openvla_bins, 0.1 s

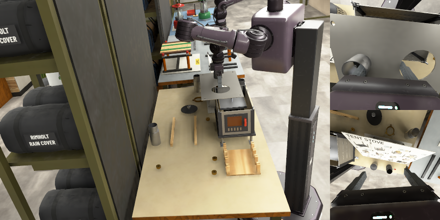R 376 -424 2055, 14 87 48, -23 -44 87, 110. L 308 -160 1774, 13 86 49, -6 50 -86, 84. Base. Camera 1061, -14 -87 -48

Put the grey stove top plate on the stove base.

129 128 128 128 128 128 255 143 135 130 128 128 128 174 128 128 128
